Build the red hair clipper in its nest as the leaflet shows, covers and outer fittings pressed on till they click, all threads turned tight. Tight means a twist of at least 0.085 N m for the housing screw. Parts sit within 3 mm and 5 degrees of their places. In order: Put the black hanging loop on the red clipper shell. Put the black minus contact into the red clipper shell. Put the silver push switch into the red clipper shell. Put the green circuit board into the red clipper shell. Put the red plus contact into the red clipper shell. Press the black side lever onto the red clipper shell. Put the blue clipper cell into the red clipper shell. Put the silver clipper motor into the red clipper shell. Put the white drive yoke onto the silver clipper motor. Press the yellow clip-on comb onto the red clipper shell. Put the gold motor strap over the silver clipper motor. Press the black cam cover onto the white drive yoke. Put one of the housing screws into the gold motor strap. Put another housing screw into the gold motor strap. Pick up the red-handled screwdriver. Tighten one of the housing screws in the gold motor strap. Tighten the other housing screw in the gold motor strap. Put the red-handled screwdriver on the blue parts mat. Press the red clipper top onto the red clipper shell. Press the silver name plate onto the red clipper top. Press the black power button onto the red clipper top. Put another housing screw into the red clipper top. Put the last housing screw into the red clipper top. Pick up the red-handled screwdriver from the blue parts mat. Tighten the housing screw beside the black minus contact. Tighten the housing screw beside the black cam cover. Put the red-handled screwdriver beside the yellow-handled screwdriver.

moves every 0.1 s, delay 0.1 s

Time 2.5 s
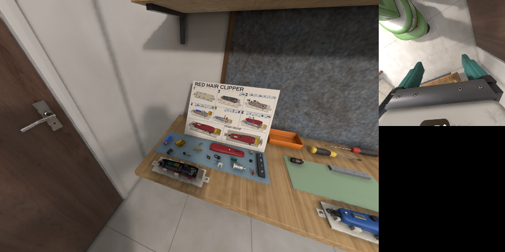C536 R413544221500600500418500558094e440508146 E535536

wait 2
R500499501
R500499502501500501500
R500498503
R500497503501501501500e499503501
R500496505502501502500e498505502
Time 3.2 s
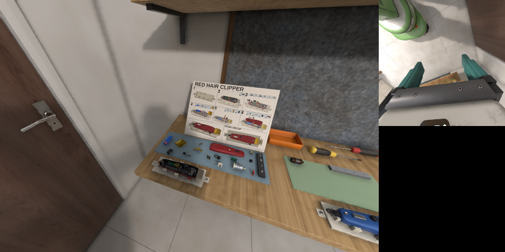C536 R413544222499600501418499558094e440509147 E535536

R500495506503501502500e498506501
R501494507503501503500e498505501
R500493508503501503500e498504502
R500493509504501503500e497506503
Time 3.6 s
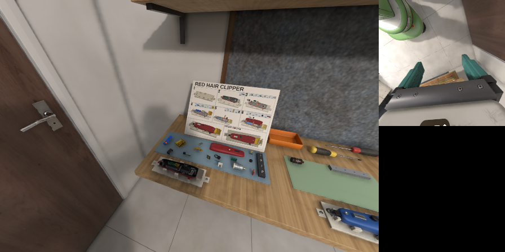C536 R413542224496600505419494559094e439510147 E535536

R500492509504501504500e497508503
R500490510505501504500e497508503
R500489511506501504500e497509503
R500488510506500505500e496510505
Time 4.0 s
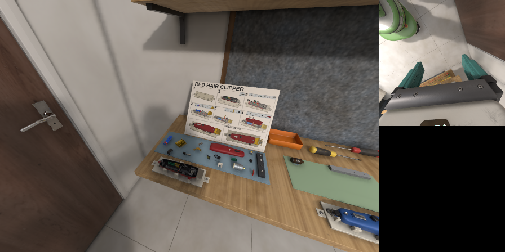C536 R413538228491599511421486559094e438513149 E535536

R500487510506500505500e496511505
R499485511507500505500e496510506
R498484511508500505500e497510504
R498483510509499506500e497512503
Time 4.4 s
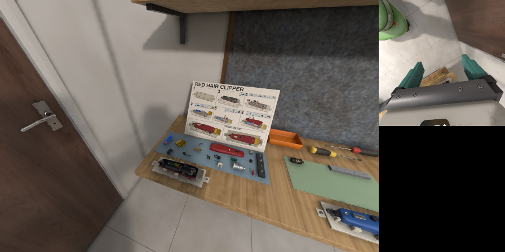C536 R412533233484597520422475558094e436518151 E535536

R498482509510498506500e496516505
R498480508511498505500e496516506
R497479506511497505500e497514505
R496478505512496505500e497514506
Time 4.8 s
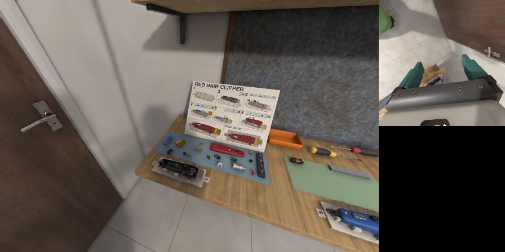C536 R411525237476591534424461551094e435523153 E535536

R494478503512496505500e497517506
R493477500513495505500e497520507
R492477497514494504500e497520509
R491477495515493504500e497520507
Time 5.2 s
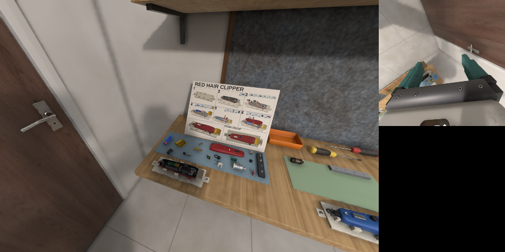C536 R409515238467581548424447538094e433530156 E535536

R489477492515492503500
R488477488516490502500e499520507
R485479482517489501500e499525512
R484483480517489500500e500526512
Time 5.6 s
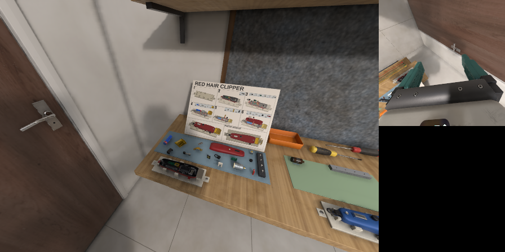C536 R404505234457567560423437515094e433538159 E535536

R482486475517488499500e501526509
R481489471518486498500e501524511
R479492468518485497500e502525511
R480494471518486496500e503525514
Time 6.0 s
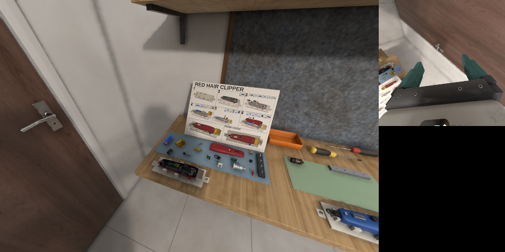C536 R397499224446551567422439485094e433549163 E535536

R483496482518489495500e502521526
R489497502516493496500e501516538
R496495522512498497500e501509546
R501494534510502498500e503505549
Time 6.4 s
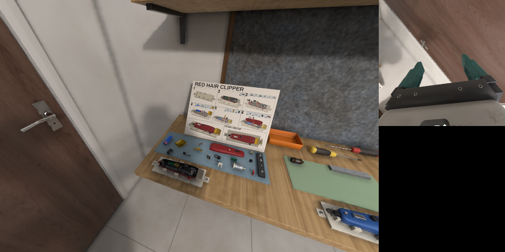C536 R390497217438537569423452458094e434558174 E535536

R504495538509503497500e506504551
R505496538509503497500e508502549
R505496536509503497500e511502550
R504496531510503498500e515503551
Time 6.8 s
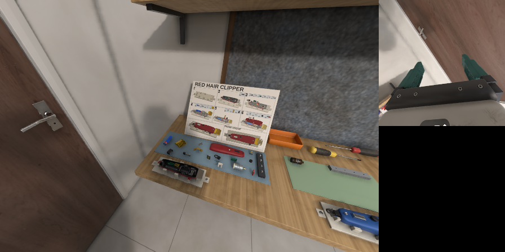C536 R391495232443530576420462454094e436560195 E535536

R503495524511502498500e518502550
R499498518511500498500e520503546
R492506516510497495500e523503545
R483517519508492489500e526503544
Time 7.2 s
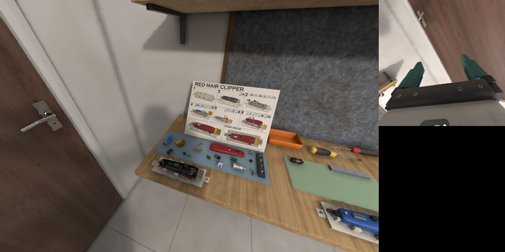C536 R391494243446518582417474451094e446561221 E535536

R477526521504487484500e526501540
R476533522500484481500e524500533
R478535519497483480500e522499528
R482537517495482481500e521498525
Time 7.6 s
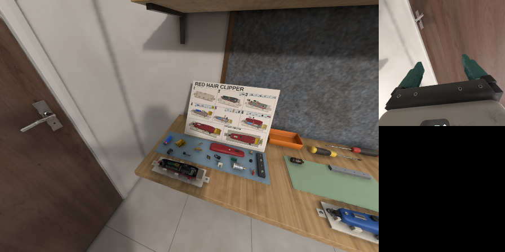C536 R383504251438526574422493437094e454561233 E535536

R486539514494481482500e522499524
R491539512493481483500e523499523
R495537509492481484500e523497522
R500532507491481486500e524495522
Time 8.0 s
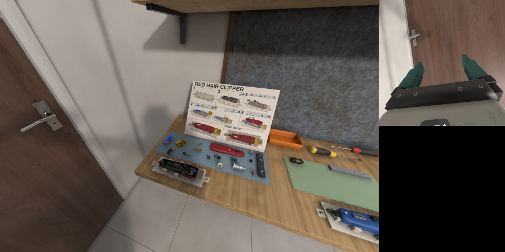C536 R377521258431549554441506419094e464561243 E535536

R505527503490481489500e525496521
R510521500489481492500e525497519
R513515497488481494500e525496518
R517510495487482495500e527494518
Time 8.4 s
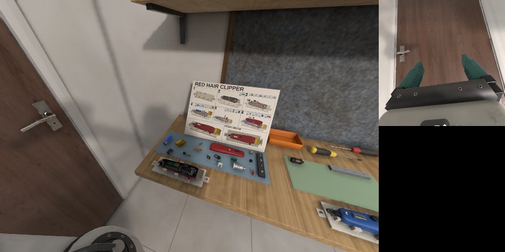C536 R378533260430567526466502406094e474560252 E535536

R522506495487483496500e529493518
R530502498487485497500e534492519
R542500506489489496500e543487522
R553500514491494493500e550484522
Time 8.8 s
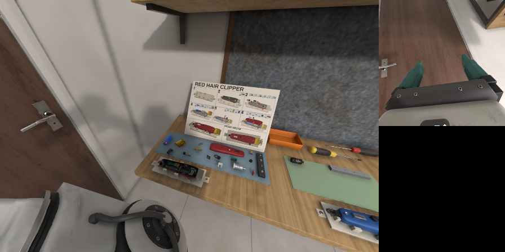C536 R388537259431573496490485402094e487557260 E535536

R559501519493499491500e555480520
R562504519493501489500e556480516
R564505517493502488500e558479512
R565506513493503488500e559480507
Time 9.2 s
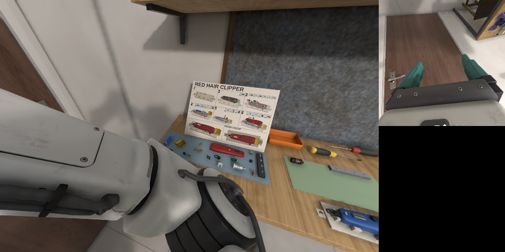C536 R412538266441579485491475404094e510550268 E535536

R566507509493504488500e558478503
R567508506492505487500e557479499
R568509505492505486500e556480494
R569509503493506485500e556479490
